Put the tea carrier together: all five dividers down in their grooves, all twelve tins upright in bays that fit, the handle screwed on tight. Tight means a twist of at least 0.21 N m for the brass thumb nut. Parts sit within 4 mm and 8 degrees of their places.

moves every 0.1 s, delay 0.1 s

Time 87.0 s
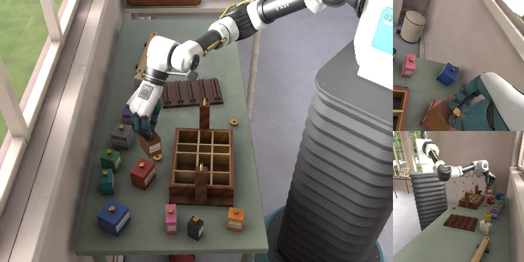C545 R472712463498600496452496412007t514535625i524555625m506557626r490542558l478541552e540675544

R512500482501479500500
R514500483501479500500
R515500484500479500500
R516500486500480500500
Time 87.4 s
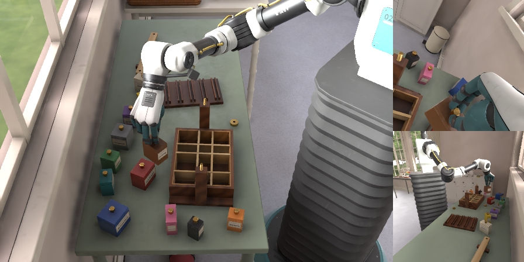C545 R477712456499600497478497402007t514535625i524555625m506557626r490542558l478541552e539679535

R518500488500480500500
R520500489500480500500
R522501491500479500500
R523502492500479500500
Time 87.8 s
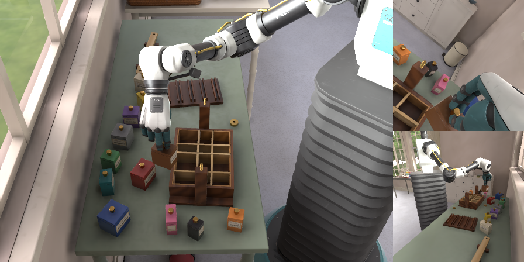C545 R483712451499600496506496400007t514535625i524555625m506557626r490542558l478541552e538681530

R524505494500479500500
R524512495500480500500
R524520496500481500500
R517527498501486500500
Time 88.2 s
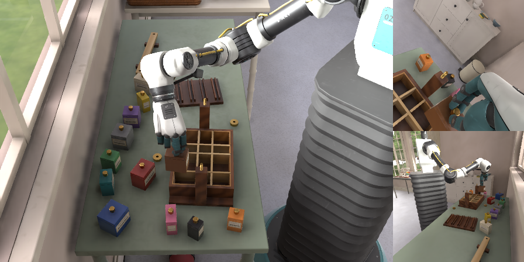C545 R492715449500600496533496406007t514535625i524555625m506557626r490542558l478541552e539683525

R510528499501492500500
R504520500500497500500
hold
R501501500
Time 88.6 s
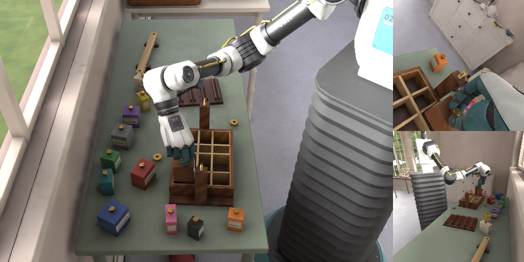C545 R496724449501600497543497410007t514535625i524555625m506557626r490542558l478541552e543688521

hold
hold
hold
R501502499
R501504499
